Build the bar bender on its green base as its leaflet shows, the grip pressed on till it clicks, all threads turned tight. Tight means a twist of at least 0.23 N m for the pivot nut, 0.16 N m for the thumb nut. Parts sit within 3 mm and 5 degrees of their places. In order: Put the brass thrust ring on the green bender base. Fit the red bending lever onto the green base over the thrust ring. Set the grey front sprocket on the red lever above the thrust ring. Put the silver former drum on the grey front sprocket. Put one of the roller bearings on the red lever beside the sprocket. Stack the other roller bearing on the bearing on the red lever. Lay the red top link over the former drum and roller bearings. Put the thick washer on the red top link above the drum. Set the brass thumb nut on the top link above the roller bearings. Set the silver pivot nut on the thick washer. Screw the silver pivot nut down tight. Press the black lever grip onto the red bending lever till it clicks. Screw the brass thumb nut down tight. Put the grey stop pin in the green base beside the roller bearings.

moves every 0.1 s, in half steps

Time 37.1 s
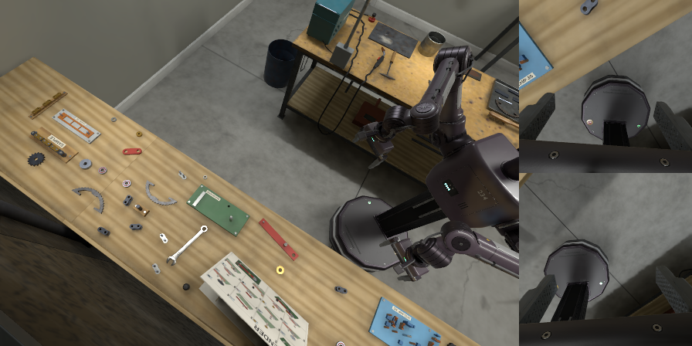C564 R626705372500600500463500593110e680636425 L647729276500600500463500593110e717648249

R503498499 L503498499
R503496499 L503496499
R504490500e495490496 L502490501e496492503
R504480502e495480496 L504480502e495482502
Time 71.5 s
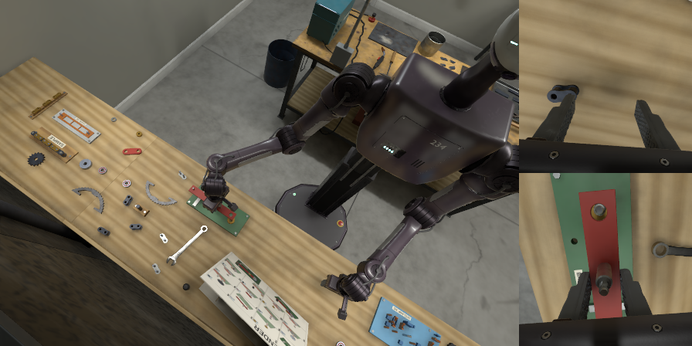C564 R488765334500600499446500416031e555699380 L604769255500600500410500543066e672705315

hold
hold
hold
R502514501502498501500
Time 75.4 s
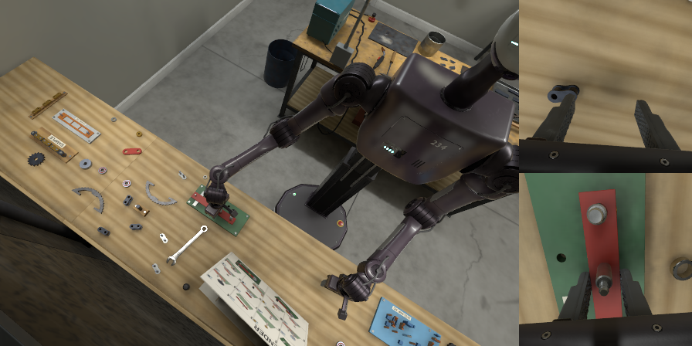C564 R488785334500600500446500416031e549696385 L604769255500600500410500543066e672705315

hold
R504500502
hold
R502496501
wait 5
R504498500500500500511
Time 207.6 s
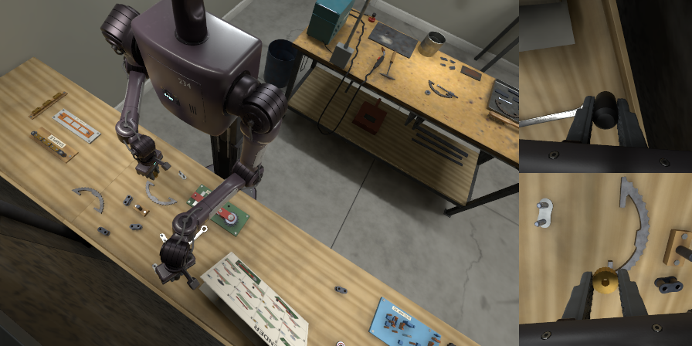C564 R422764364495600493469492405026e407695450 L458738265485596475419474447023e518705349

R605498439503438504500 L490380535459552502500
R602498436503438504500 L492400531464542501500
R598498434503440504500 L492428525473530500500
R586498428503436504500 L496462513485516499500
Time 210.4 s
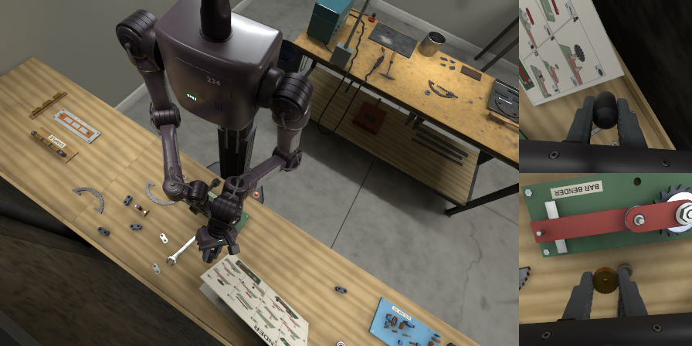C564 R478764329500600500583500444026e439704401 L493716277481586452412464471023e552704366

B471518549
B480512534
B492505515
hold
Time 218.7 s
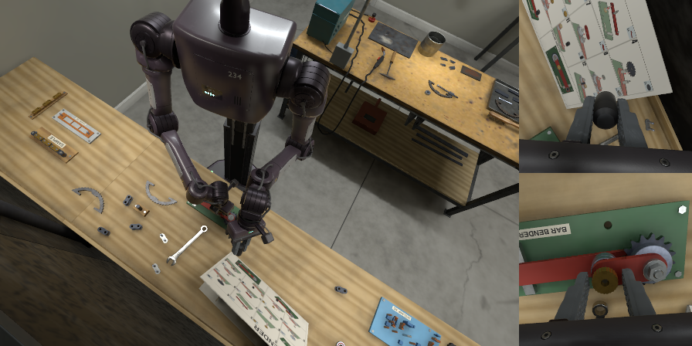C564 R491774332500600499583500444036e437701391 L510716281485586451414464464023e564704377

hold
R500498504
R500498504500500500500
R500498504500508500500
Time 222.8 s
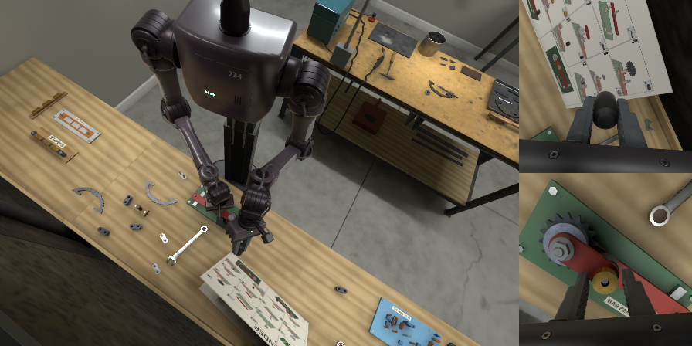C564 R491774332500600500404500472036e446705410 L510716282485586451414464464023e564704377

R501500503500392500500
R501500503500390500500
R499498502500390500500
R498500504500392500500
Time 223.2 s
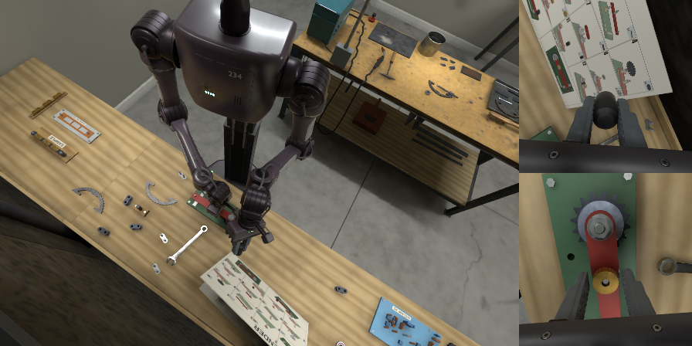C564 R491774332500600500456500410036e444705407 L510716282485586451414464464023e564704377

R499498502500392500500
R499498502500390500500
R499498502500390500500
R501500503500392500500
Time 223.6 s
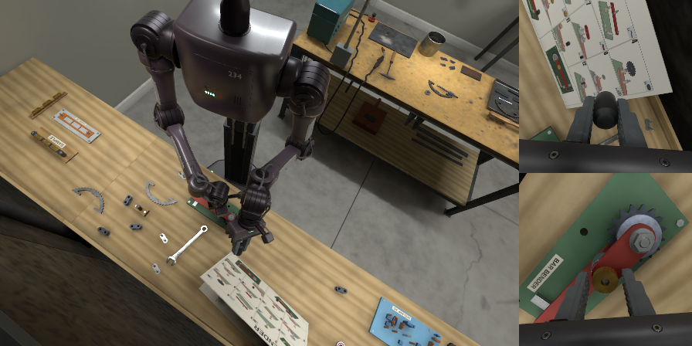C564 R491774332500600500537500407036e442704400 L510716282485586451414464464023e564704377

R501500503500392500500
R499498502500398500480
R498498504500438500500
R498500504500480500500
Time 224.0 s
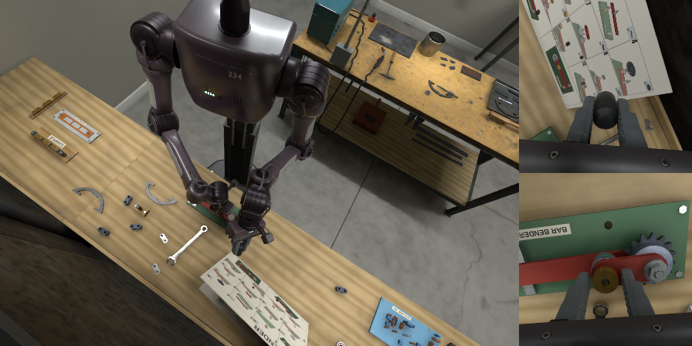C564 R491774332500600500583500444028e438702392 L510716281485586451414464464023e564704377

hold
hold
hold
R499498502500508500500
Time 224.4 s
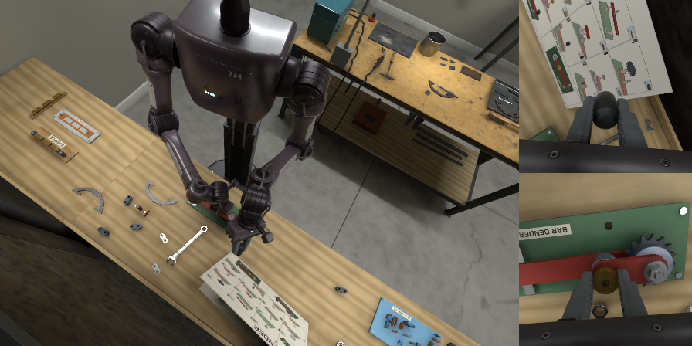C564 R491774332500600500582500443026e438702392 L510716282485586451414464464023e564704378

R499498502500548500500
R499498502500592500500
R499498502501612498500
R499498502501616498500
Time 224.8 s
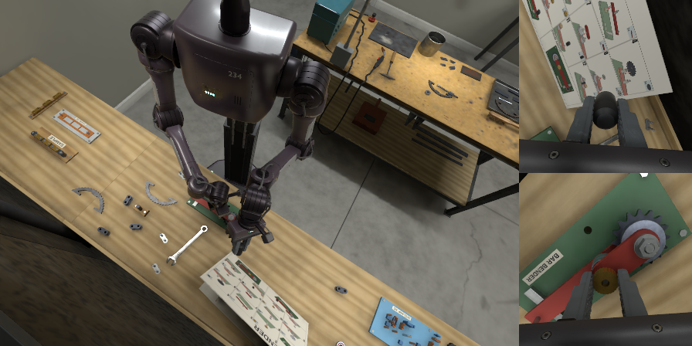C564 R491774332500600500528500404026e441704399 L510716282485586451414464464023e564704377

R499498502500616500500
R499498502500616500500
R499498502501616498500
R499498502501616498500
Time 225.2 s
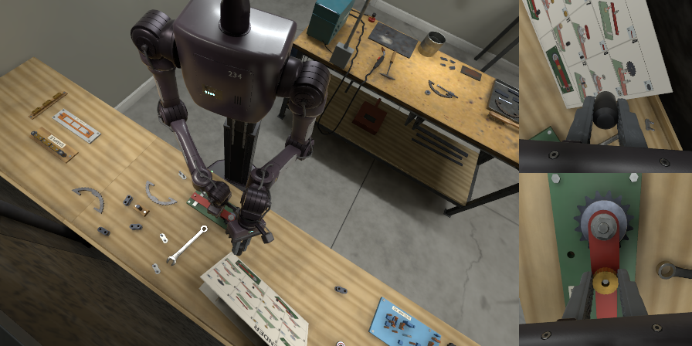C564 R491774332500600500443500418026e444705406 L510716282485586451414464464023e564704377

R499498502500614500500
R499498502501614498500
R499498502501616498500
R499498502501616498500
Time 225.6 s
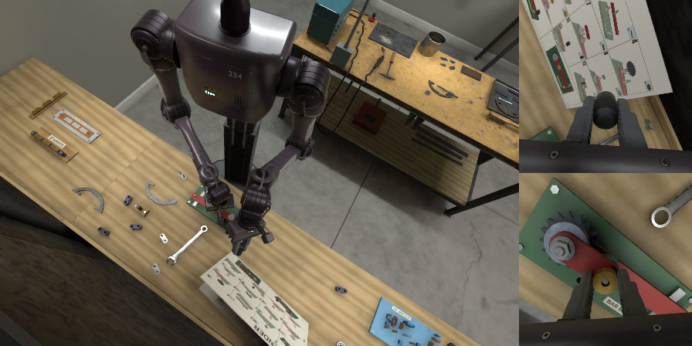C564 R491774332500600500400500491026e446705410 L510716282485586451414464464023e564704377

R499498502501616498500
R499498502498616499500
R499498502498614499500
R499498502499614497500
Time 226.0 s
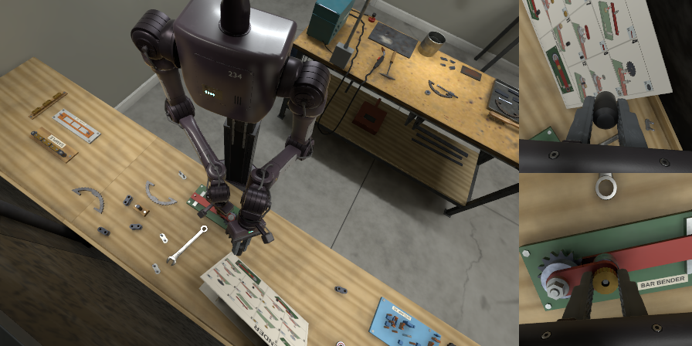C564 R491774332500600500430500571026e450705410 L510716282485586451414464464023e564704377

R499498502499616497500
R499498502499612497500
R499498502498590499500
R499498502498564499510e514498498
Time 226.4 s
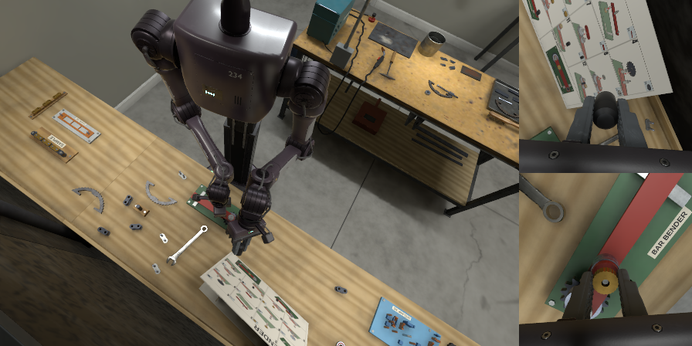C564 R491774332500600500497500600026e456704410 L510716282485586451414464464023e564704377

R499498502498534499500
hold
R499498502500502500500
hold
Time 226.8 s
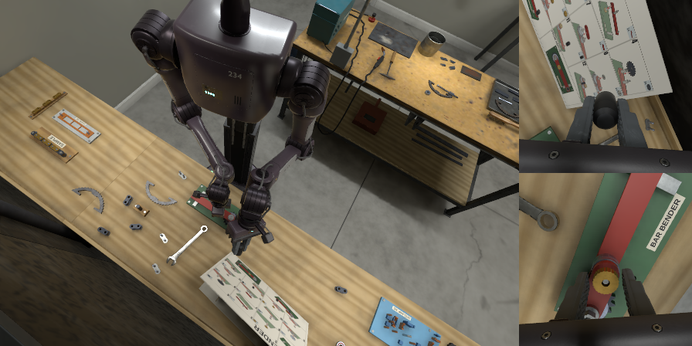C564 R491774332500600500508500600036e456704409 L510716282485586451414464464023e564704377

hold
hold
hold
R499498502498452499500
R499498502498406499500
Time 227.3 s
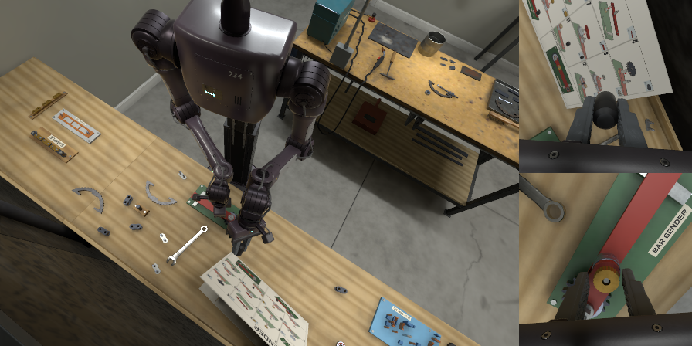C564 R491774332500600499483501598036e455704410 L510716282485586451414464464023e564704377

R498500504500392500500
R498500504500390500500
R498500504500390500500
R499498502500392500500
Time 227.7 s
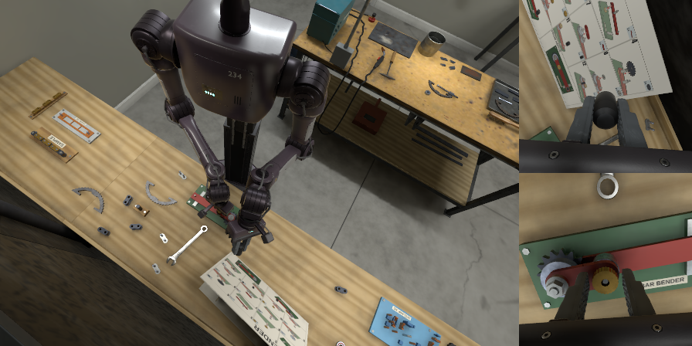C564 R491774332500600500415500553036e450705411 L510716282485586451414464464023e564704377

R499498502500392500500
R499498502498390499500
R499498502498390499500
R499498502500390500500
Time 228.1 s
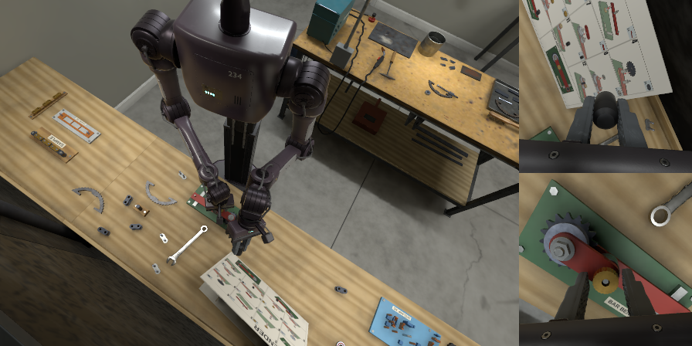C564 R491774332500600499404500472036e446705410 L510716282485586451414464464023e564704377

R499500502500392500500
R499500502500392500500
R499498502500392500500
R500498504500390500500
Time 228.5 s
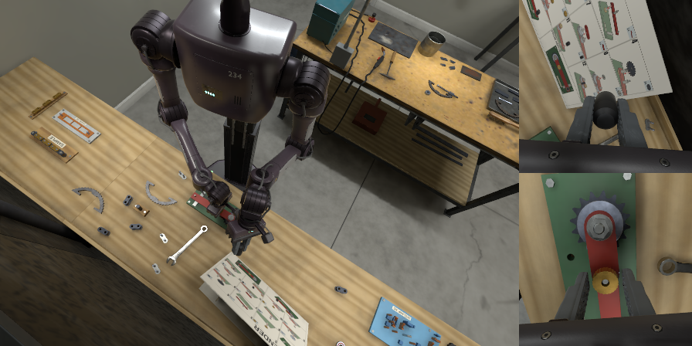C564 R491774332500600500456500410036e444705407 L510716282485586451414464464023e564704377

R499500502500390500500
R499500502500390500500
R499498502500390500500e484492455
R499498502500392500500
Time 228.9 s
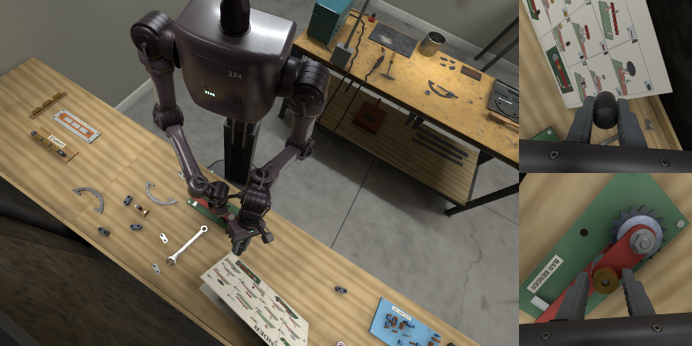C564 R491774332500600500538500407036e441704399 L510716282485586451414464464023e564704377

R499498502500392500500
R500500504500398500480
R498500504500438500500
R499498502500480500500
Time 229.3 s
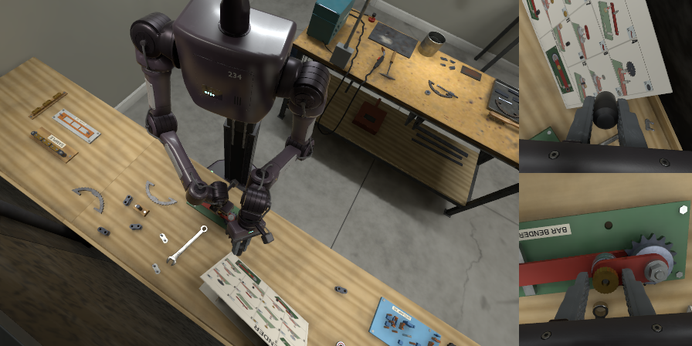C564 R491774332500600500583500444035e437701390 L510716281485586451414464464023e564704377

hold
hold
hold
R499498502500508500500
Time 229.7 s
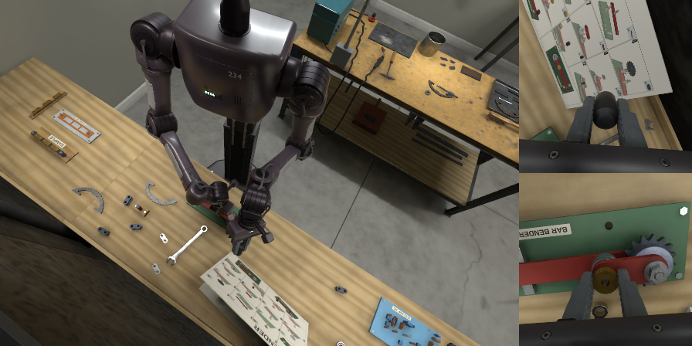C564 R491774332500600500583500444026e437701390 L510716282485586451414464464023e564704377

R499498502500550500500
R501498503498594499500
R501498503500612500500
R499498502501616498500
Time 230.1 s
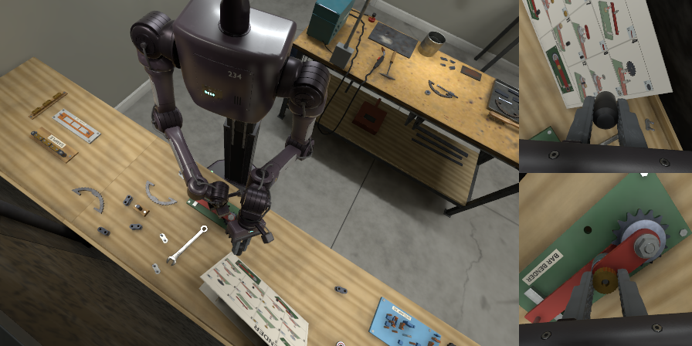C564 R491774332500600500528500404026e440703397 L510716282485586451414464464023e564704377

R499498502499616497500
R499498502501616498500
R499498502501616498500
R499498502500616500500
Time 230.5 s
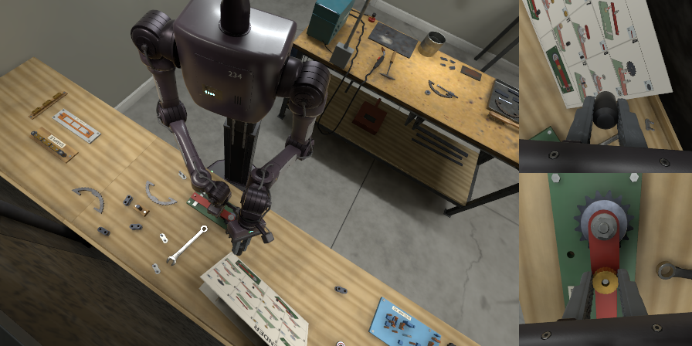C564 R491774332500600500444500417026e443705405 L510716282485586451414464464023e564704377

R499498502501616498500
R499498502501616498500
R499498502501614498500
R499498502501614498500
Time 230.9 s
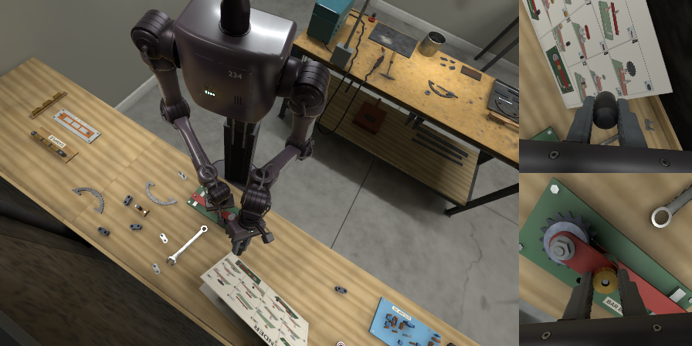C564 R491774332500600500400500491026e446705409 L510716282485586451414464464023e564704377

R499498502501616498500
R499498502499616497500
R499498502499616497500
R499498502499616497500
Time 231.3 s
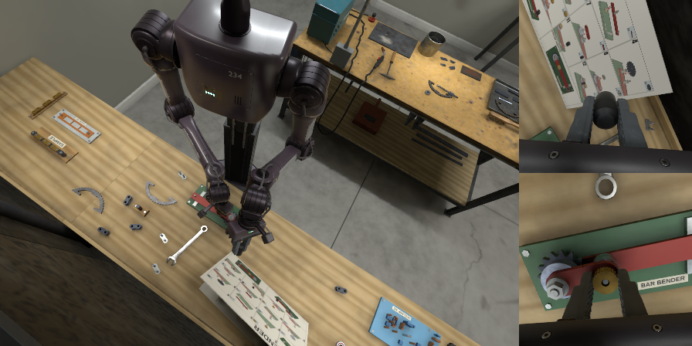C564 R491774332500600500430500571026e449705411 L510716282485586451414464464023e564704377

R499498502498616499500
R499498502498610499500
R499498502499590497500
R499498502498564499510
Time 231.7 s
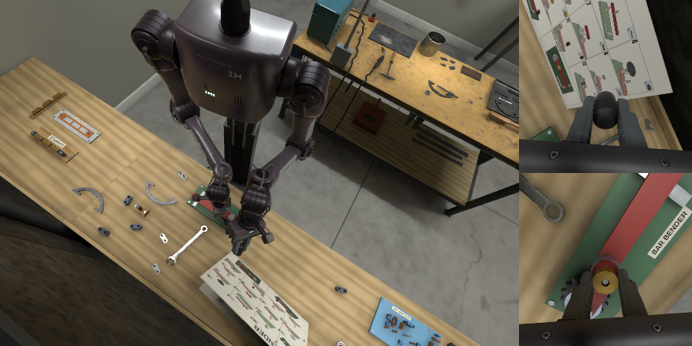C564 R491774332500600500497500600026e455704410 L510716282485586451414464464023e564704377

R499498502498534499500
hold
R499498502500502500500
hold
